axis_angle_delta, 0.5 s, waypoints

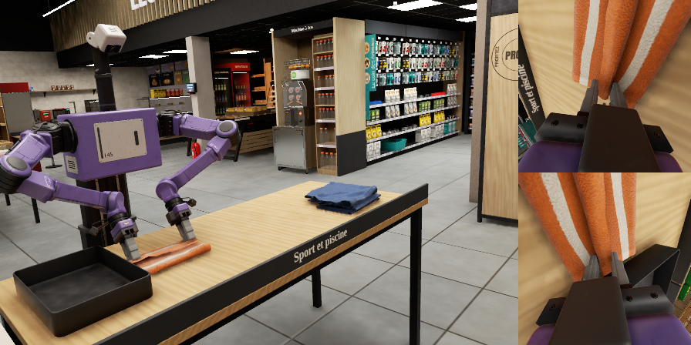R 380 -135 837, 55 -1 -83, 83 -1 55, 25. L 387 87 838, 55 -1 -83, -83 2 -55, 25. Base. Camera 1599 -706 1361, -70 68 -20, 71 71 -7

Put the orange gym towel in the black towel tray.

right position: 0.4 0.0 0.2; rotation: 0.02 1.00 0.00 13.3; gripper: 4.8
left position: 0.4 0.0 0.1; rotation: 0.02 1.00 0.00 13.2; gripper: 4.9
base: 0.0 0.0 0.0
